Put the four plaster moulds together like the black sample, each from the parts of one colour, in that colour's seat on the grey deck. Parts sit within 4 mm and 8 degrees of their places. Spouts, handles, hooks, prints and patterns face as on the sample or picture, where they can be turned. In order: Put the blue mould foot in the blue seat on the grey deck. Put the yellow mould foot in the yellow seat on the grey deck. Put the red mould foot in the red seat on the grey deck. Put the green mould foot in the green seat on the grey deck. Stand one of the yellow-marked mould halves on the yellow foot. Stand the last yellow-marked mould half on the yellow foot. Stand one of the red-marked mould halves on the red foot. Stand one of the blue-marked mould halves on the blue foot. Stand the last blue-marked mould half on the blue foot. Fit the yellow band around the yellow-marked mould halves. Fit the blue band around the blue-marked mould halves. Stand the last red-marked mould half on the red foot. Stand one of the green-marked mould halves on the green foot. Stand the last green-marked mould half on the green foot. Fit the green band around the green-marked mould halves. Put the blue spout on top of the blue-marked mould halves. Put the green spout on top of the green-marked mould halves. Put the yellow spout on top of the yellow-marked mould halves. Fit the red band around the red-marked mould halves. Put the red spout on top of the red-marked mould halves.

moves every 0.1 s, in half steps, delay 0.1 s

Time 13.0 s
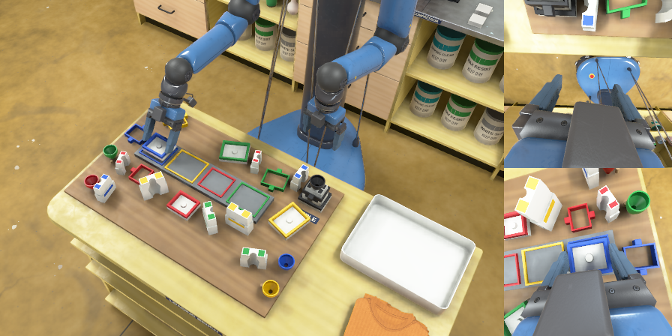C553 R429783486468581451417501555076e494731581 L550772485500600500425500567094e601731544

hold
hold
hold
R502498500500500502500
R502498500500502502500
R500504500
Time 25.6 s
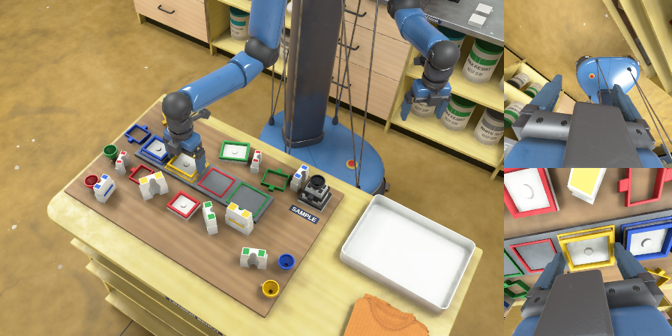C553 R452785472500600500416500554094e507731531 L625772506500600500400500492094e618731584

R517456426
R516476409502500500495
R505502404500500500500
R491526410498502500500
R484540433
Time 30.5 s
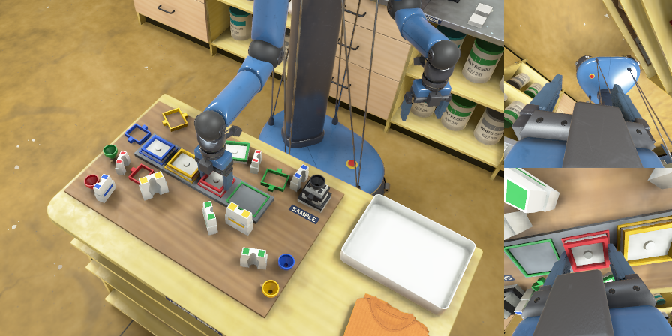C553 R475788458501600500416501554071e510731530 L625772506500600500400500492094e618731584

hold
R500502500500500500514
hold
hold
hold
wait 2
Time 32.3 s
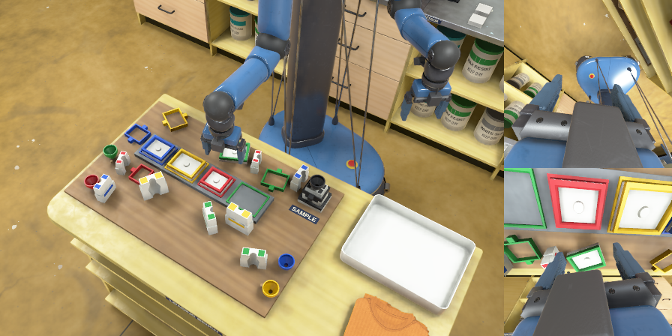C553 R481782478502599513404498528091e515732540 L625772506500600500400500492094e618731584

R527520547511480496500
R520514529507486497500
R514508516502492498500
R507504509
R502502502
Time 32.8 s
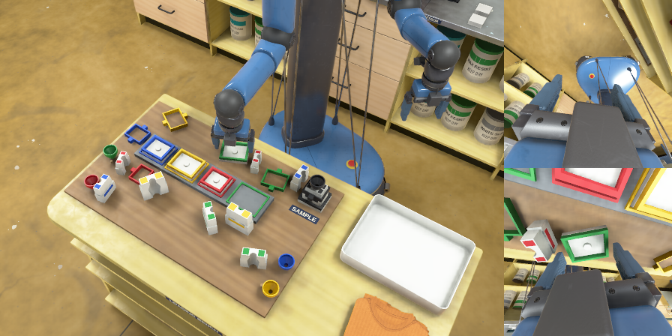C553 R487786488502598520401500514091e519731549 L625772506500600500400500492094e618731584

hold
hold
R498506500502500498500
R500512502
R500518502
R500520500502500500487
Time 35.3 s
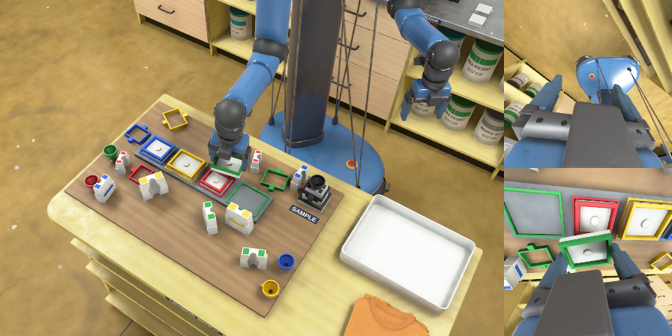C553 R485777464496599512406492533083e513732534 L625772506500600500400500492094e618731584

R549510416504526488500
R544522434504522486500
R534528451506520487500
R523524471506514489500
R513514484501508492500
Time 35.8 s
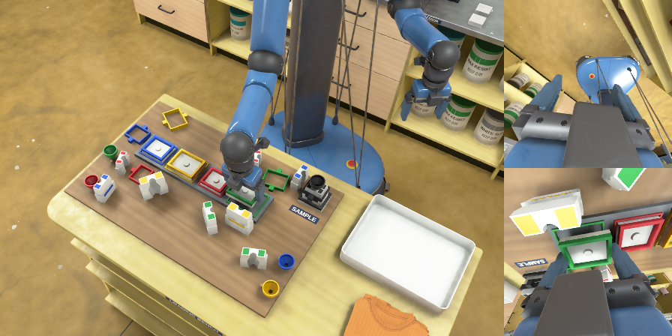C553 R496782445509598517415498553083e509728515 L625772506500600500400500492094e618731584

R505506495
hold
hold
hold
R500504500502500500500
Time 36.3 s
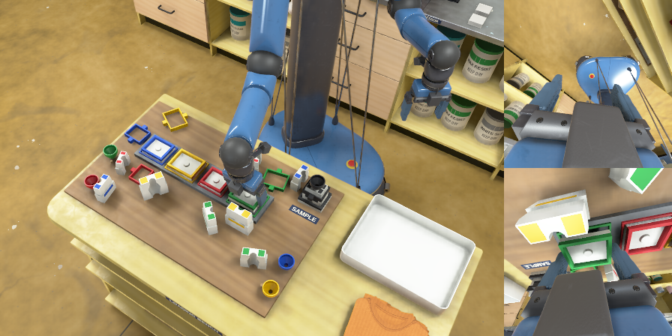C553 R497784444511598517416500555083e509727512 L625772506500600500400500492094e618731584

R500508500504498499500
R500510500
R500512500500500500500
R500510500
R500506500
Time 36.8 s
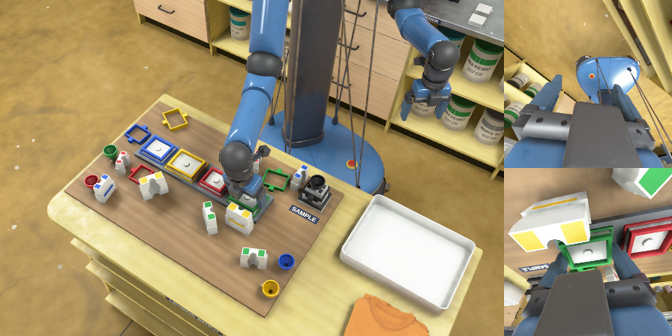C553 R497787444512598518416500554083e509727511 L625772506500600500400500492094e618731584

hold
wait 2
R500504500500500500510
hold
hold
R500502500
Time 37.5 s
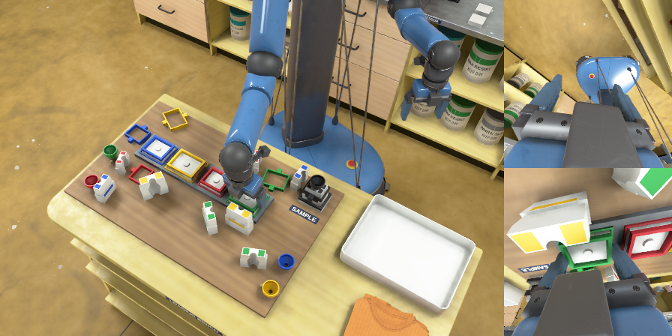C553 R497787444512598518416500554087e508727511 L625772506500600500400500492094e618731584

hold
hold
hold
hold
R500488500
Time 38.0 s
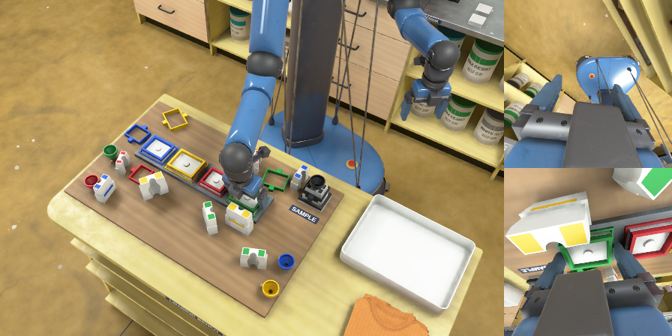C553 R497787444512598518416500554093e508727511 L625772506500600500400500492094e618731584

R500474498
R500458488496500501500
R496444471491498505500
R490442448487498508500
R484450431482500511500
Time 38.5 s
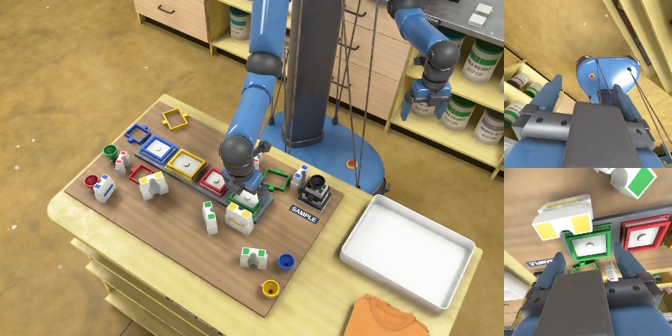C553 R497778441510598515416501554093e509726510 L625772506500600500400500492094e618731584

R478472434482500511500
R474494445486500510500
R479504464491500509500
R485504479493502505500
R493502491
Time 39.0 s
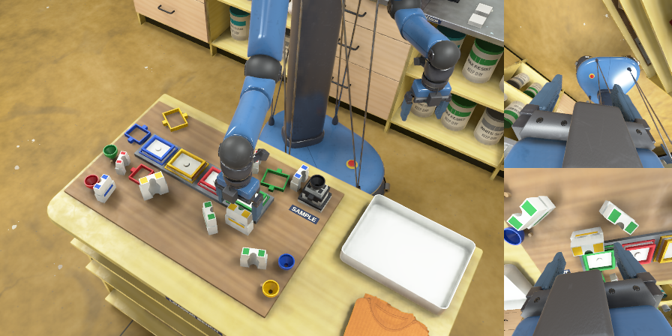C553 R492772425501600501416500554093e507723502 L625772506500600500400500492094e618731584

R498500498
hold
hold
R502506502
R502514502
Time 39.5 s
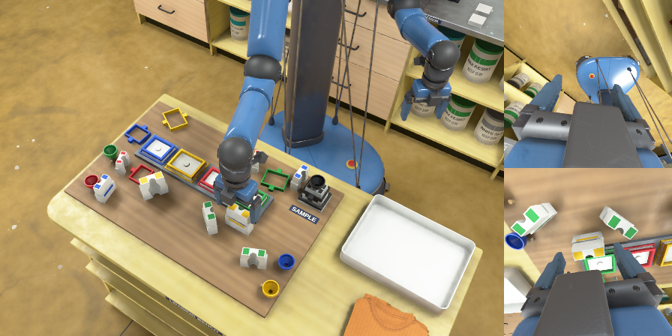C553 R491773424500600500416500554093e507723502 L625772506500600500400500492094e618731584

R502524500
R500532500
R500538500
R500538500500498500500
R500530500
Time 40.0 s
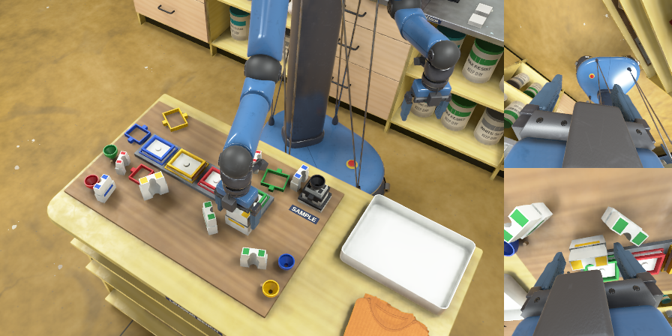C553 R491781424500600500416500554093e507723502 L625772506500600500400500492094e618731584

R500522500500500500474
R500516500
R500508500
hold
hold
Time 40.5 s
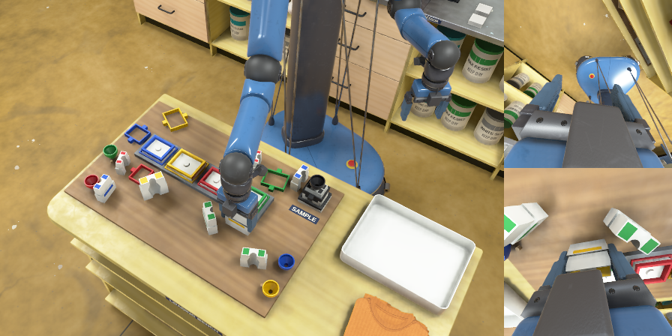C553 R491786424500600500416500554073e507723502 L625772506500600500400500492094e618731584

hold
R500500500500500500493
R500500500500500500504
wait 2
R500486502
R499470504
R491450519498502500500
R480438537498504498500
R463448559
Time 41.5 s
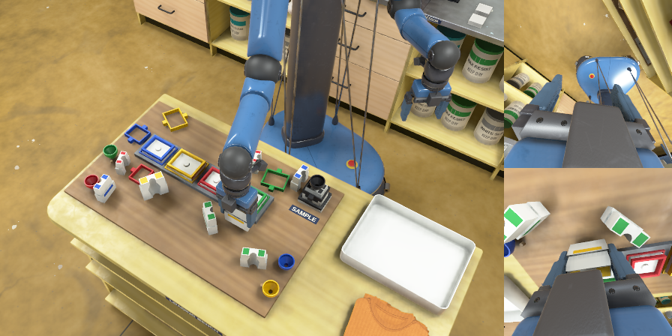C553 R490780426500600499416500554073e507724504 L625772506500600500400500492094e618731584

R444468574500502500500
R433486581
R427494578502500500500
R426498576502498502500
R426500576
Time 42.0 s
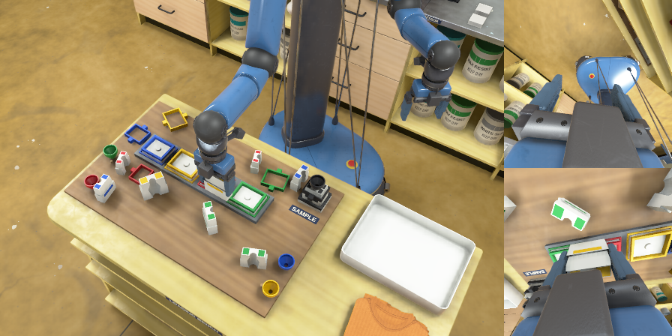C553 R475772445501600499417502556073e505728518 L625772506500600500400500492094e618731584

R426504574502498502500
R428508572
R438512561
R450514549502498502500
R467510533
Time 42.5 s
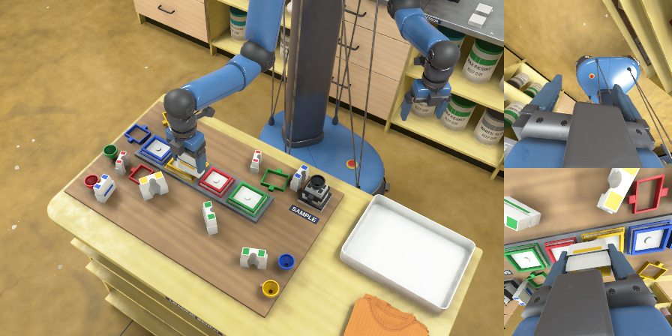C553 R455774464500600499416501555073e504730526 L625772506500600500400500492094e618731584

R481506519
R491502509500500500500
hold
R500498500
hold
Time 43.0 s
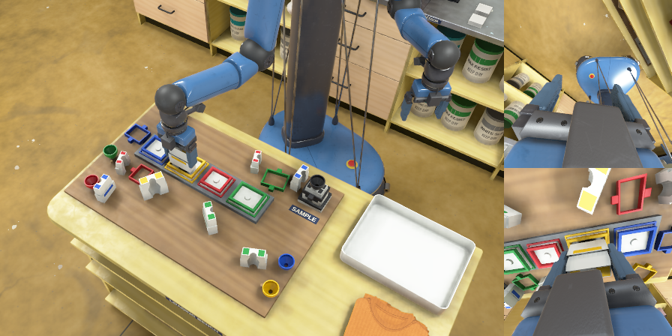C553 R450775469500600500416500554073e503730527 L625772506500600500400500492094e618731584

R500500500
R500502500
R502506500500500498500
R502508500
R500508500
R500508500
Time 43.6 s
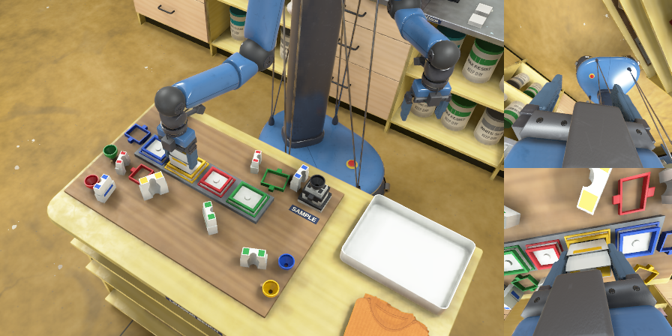C553 R450777469501600500416501554073e503730527 L625772506500600500400500492094e618731584

R500506500
R500506500
R500506500
R500504500
hold
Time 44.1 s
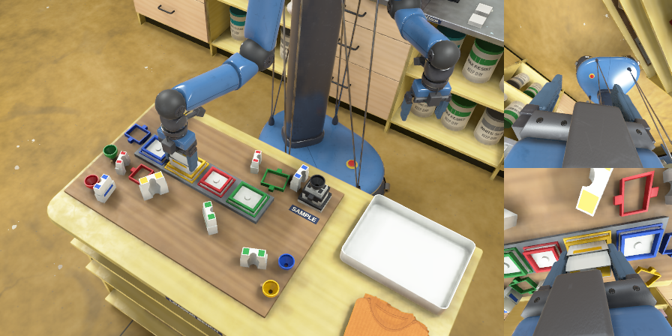C553 R450779469501600500416500554073e503730527 L625772506500600500400500492094e618731584

hold
R500500500500500500515
hold
hold
hold
hold
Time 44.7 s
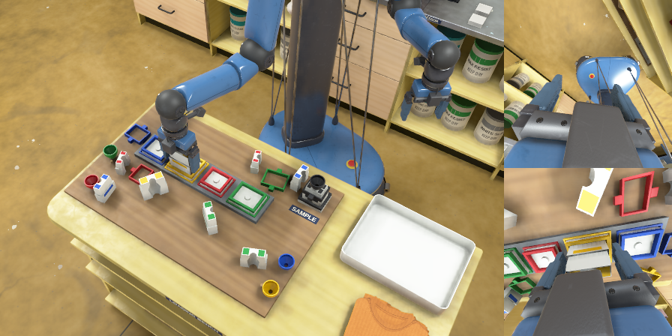C553 R450780469500600500416500554088e503730527 L625772506500600500400500492094e618731584

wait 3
R500488500
R500472500500500500504
R500448500
R498432498498496500500
R484442483494480501500
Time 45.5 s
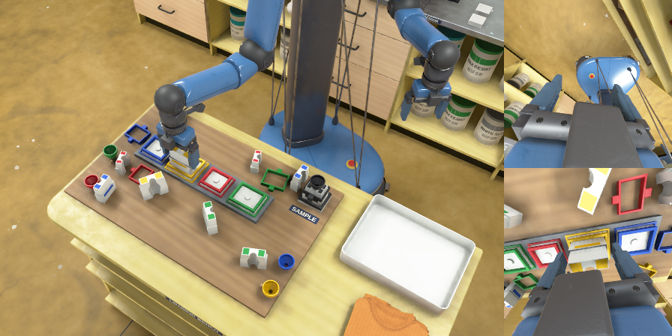C553 R450773469500600500416500554088e503730527 L625772506500600500400500492094e618731584

R469460467489462504500
R459482461489452504500
R457498463492448501500
R460510468494446501500
R464516472496444501500
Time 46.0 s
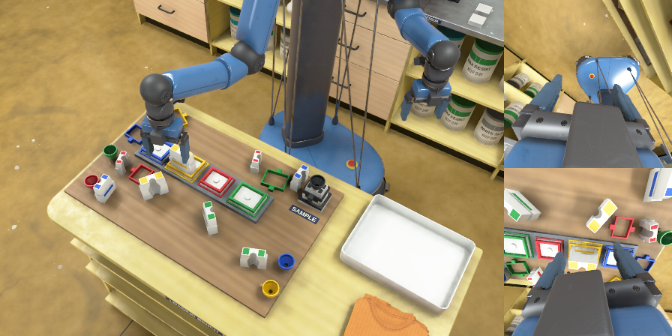C553 R442764461500600492402502521092e496728520 L625772506500600500400500492094e618731584

R465520476498446502500
R467522479498448502500
R472522482498454502500
R476518486498464502500
R485512492500476502500
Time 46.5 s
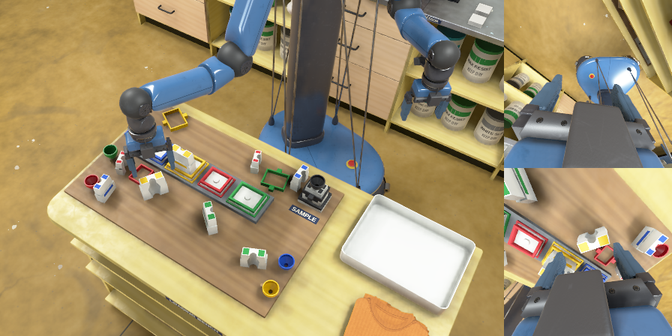C553 R433770454504599490404501471092e488724514 L625772506500600500400500492094e618731584

R492508497500486502500
R496504499500492502500
hold
hold
hold
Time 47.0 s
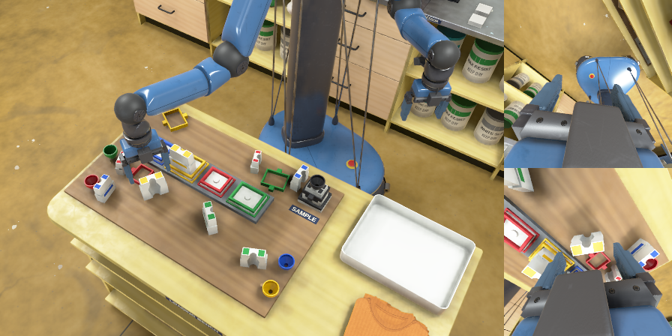C553 R430772453504599490409500458092e486722513 L625772506500600500400500492094e618731584

R500506500
R500514500500502500500
R502524500
R502532500
R500538500
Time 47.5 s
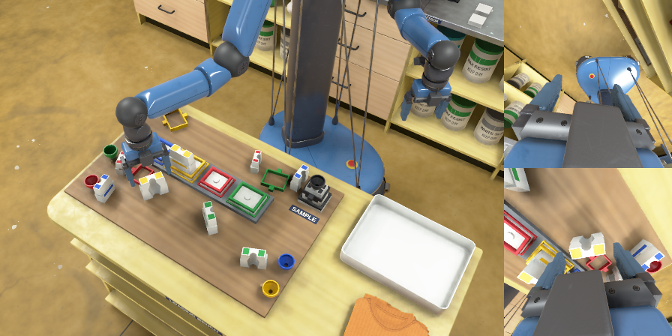C553 R430776453504599490409500459092e486723513 L625772506500600500400500492094e618731584

R500538500
R500532500
R500524500500500500476
R500514500
R500508500
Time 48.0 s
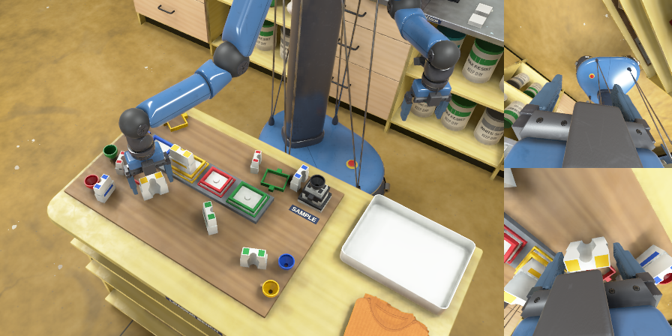C553 R430785453504599491409500459092e486723513 L625772506500600500400500492094e618731584

hold
hold
hold
hold
R500498500500500500493
R500498500500500500504
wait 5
R500496502
hold
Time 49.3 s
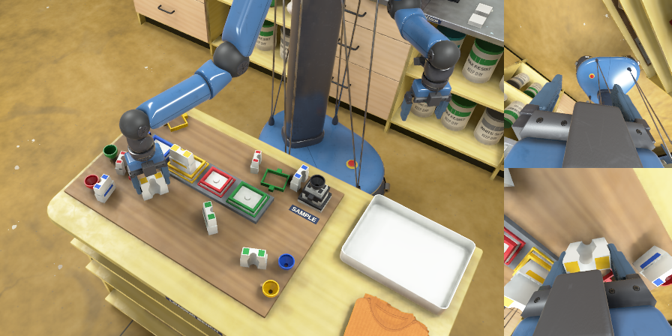C553 R430786453504599491409500459073e486723513 L625772506500600500400500492094e618731584

hold
hold
R500486500
R499468504500502502500
R492448525503510507500
R486434552507520509500
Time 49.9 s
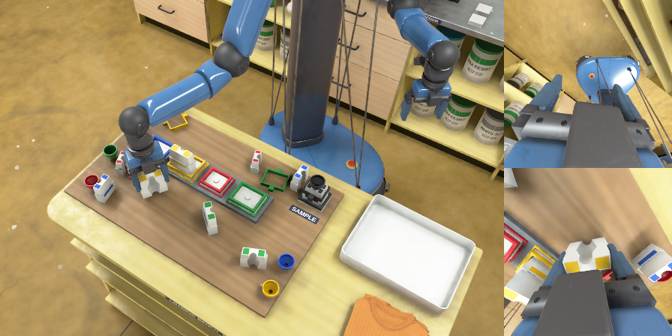C553 R430782453503599490408499460073e486723513 L625772506500600500400500492094e618731584

R485430573510530512500
R491436588512536514500
R508450594510540512500
R530466594511544510500
R557488577507550505500
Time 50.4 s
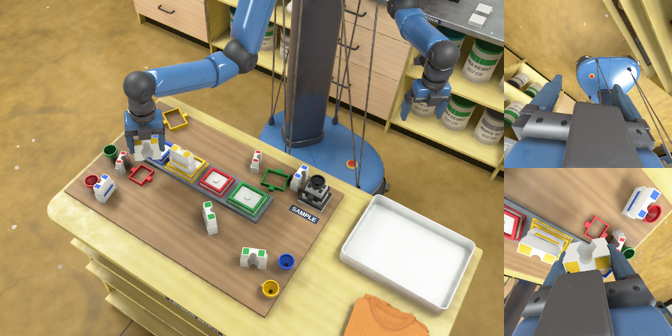C553 R428766473491600499401491487073e493727522 L625772506500600500400500492094e618731584

R577510554500554498500
R582528519491554495500
R579538488485550494500
R564538467483542495500
R546534461483534495500
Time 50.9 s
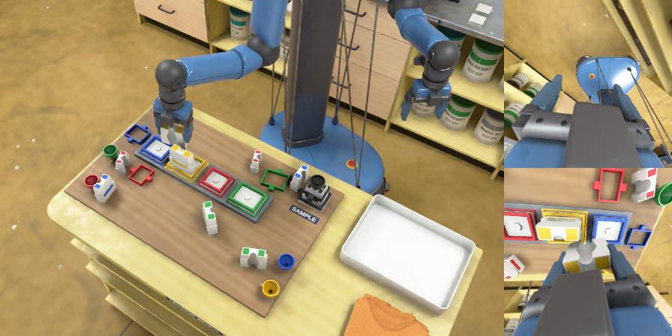C553 R447769484492600500407493535073e509732535 L625772506500600500400500492094e618731584

R529524468486524496500
R515512478492514499500
R507504491496506499500
hold
hold
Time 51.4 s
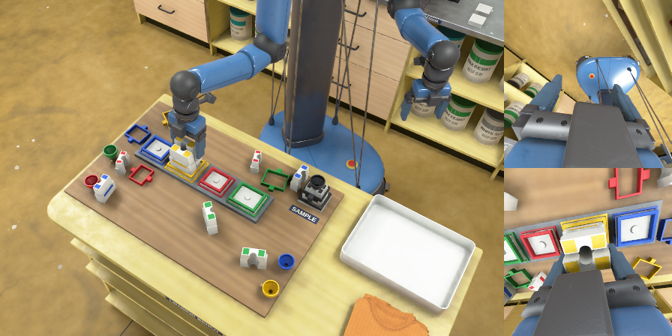C553 R455775477494599492416500554073e513732538 L625772506500600500400500492094e618731584

R500498500
R500500500
R500504500498500500500
R498508498
R498514498
R500516500
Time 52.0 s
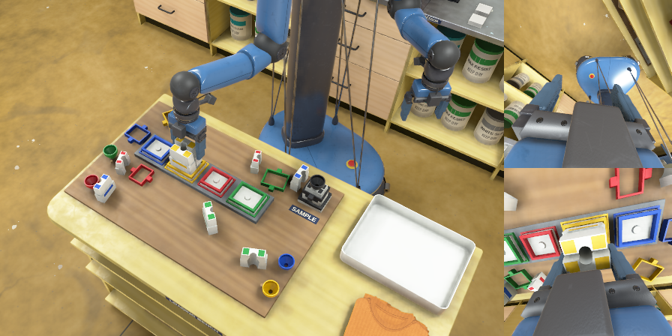C553 R455777476495599491416500554073e513732538 L625772506500600500400500492094e618731584

R502512502
R500506500
R500502500
hold
hold
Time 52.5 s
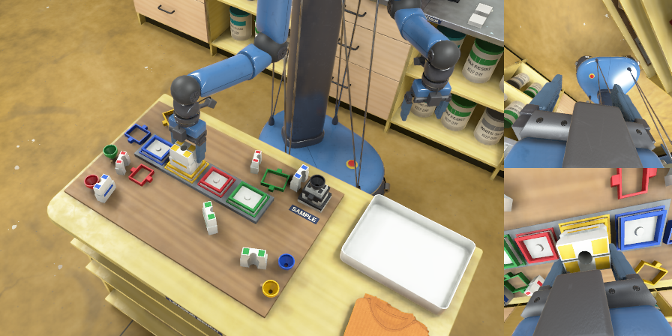C553 R454779476494599491416500554073e513732538 L625772506500600500400500492094e618731584

R500502500500500500515
hold
hold
R500500500
hold
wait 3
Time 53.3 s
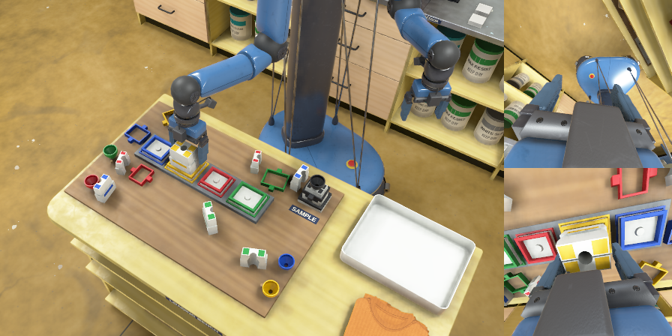C553 R454780476494599491416500554088e513732538 L625772506500600500400500492094e618731584

R500486500
R500470500500500500493
R500446500
R504432501500502500500
R524442500500518500500
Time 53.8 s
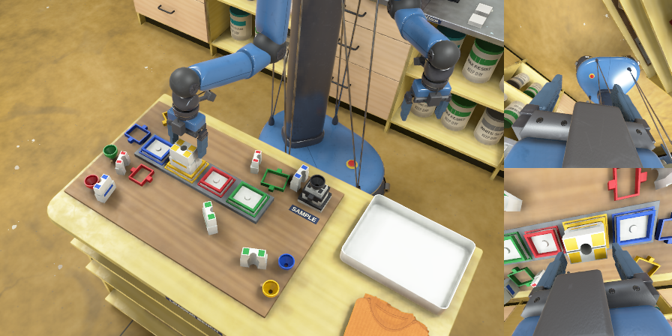C553 R455771476494599491416500554082e513732538 L625772506500600500400500492094e618731584

R545464499500536500493
R559488501502546500500
R565508500502550498500
R565518500500550498500
R563522499498548500500
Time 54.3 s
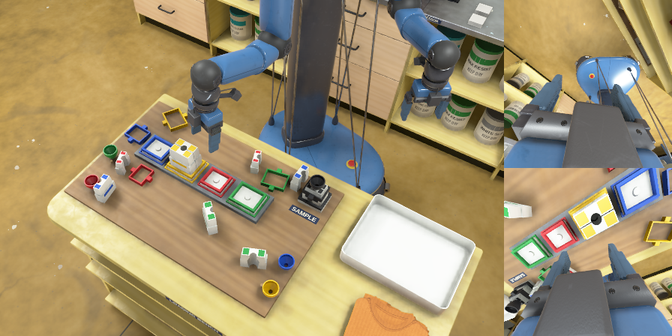C553 R469766476491599494442499581074e516732542 L625772506500600500400500492094e618731584

R561522499500546500500
R561522497500546498500
R561524497500546500500
R561524499500546500500
R559524499498546500500
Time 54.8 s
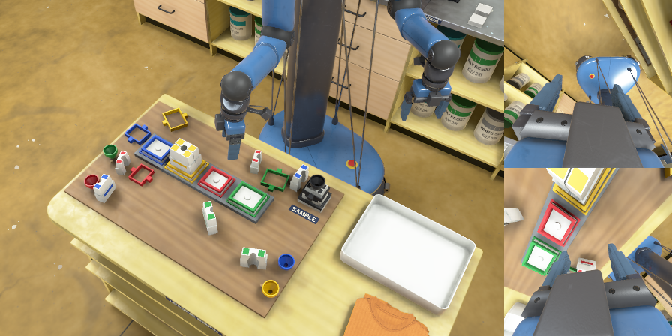C553 R486772476489599499483499598074e519731550 L625772506500600500400500492094e618731584

R557524499498544500500
R551520498498536500500
R541516498498530498500
R526512500500522498500
R516506500500512500500
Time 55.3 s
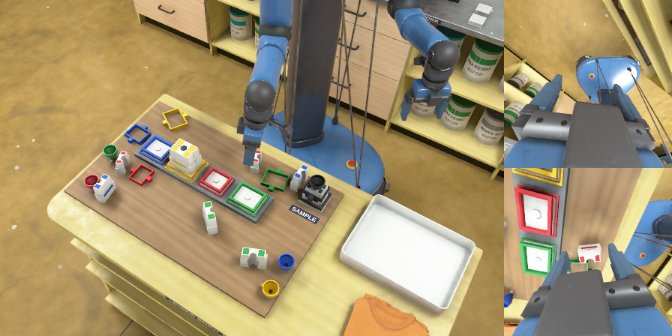C553 R499778476489599502518500598074e517731553 L625772506500600500400500492094e618731584

hold
hold
hold
R502504498500502498500
R503510496
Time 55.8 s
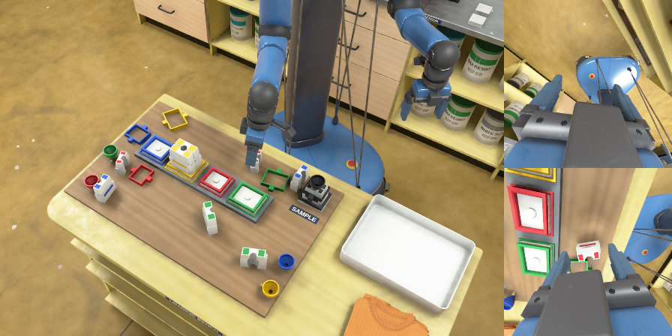C553 R501778476489599502521500598074e517731554 L625772506500600500400500492094e618731584

R502516498
R500520500
R500526500
R500532500
R500530500
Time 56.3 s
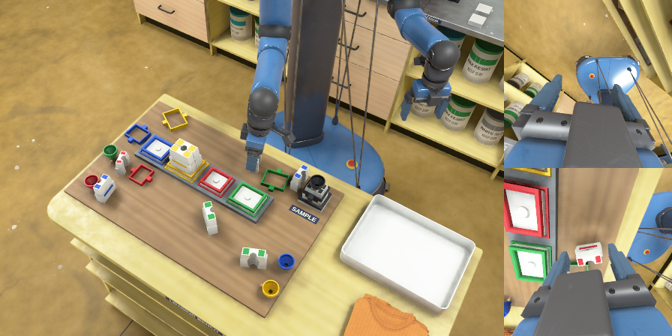C553 R501784476490599503522500598074e517731553 L625772506500600500400500492094e618731584

R500524500498502500475
R500516500
R500508502500500500500
hold
R500500500
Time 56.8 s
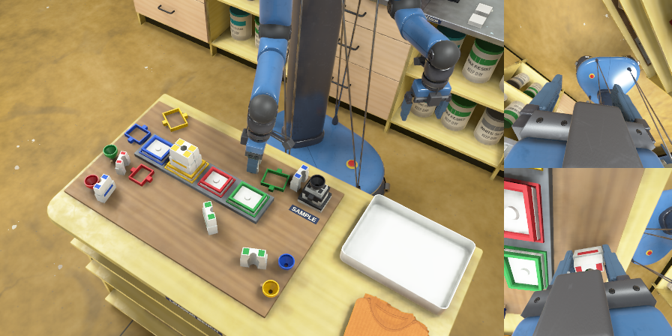C553 R501789476490599502523500597053e517731554 L625772506500600500400500492094e618731584

hold
R500500500500500500493
R500500500500500500504
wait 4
R500502500
hold
hold
R500488500
R496474497500496500500
R484460487500480500500
R471454479500464498500
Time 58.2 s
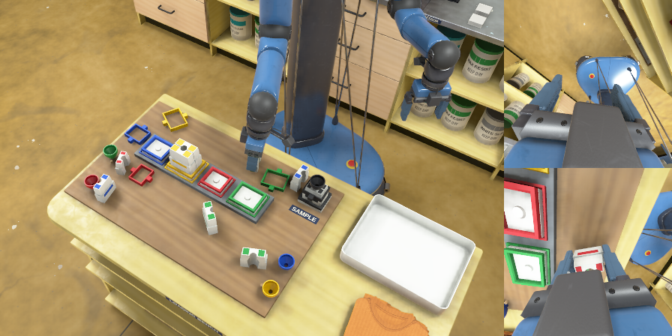C553 R501786475490599502519500598053e517731554 L625772506500600500400500492094e618731584

R462462472500454498500
R456474469500448500500
R453482466502446502500
R453486466500444502500
R453490466500442500500
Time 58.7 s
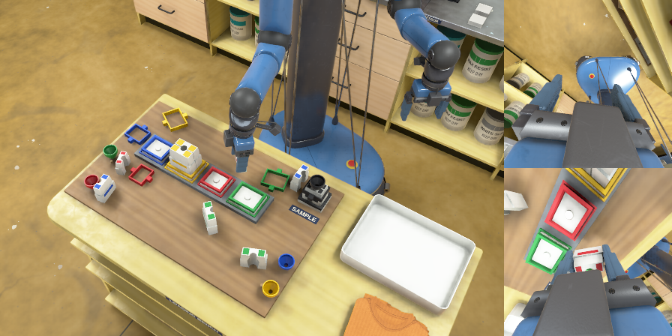C553 R489777467491600498473500596053e517732545 L625772506500600500400500492094e618731584

R453494466500442500500
R453500466500444502500
R454506467500446502500
R460508472500452500500
R467508477500462500500
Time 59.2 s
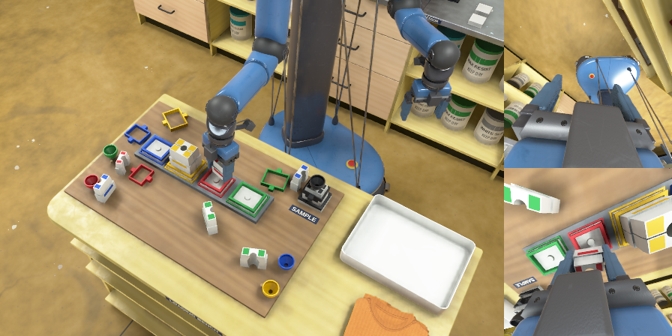C553 R476778457493600493427500569053e513732535 L625772506500600500400500492094e618731584

R478506485500474500500
R487504492498484502500
R495502495498492502500
hold
R500498500
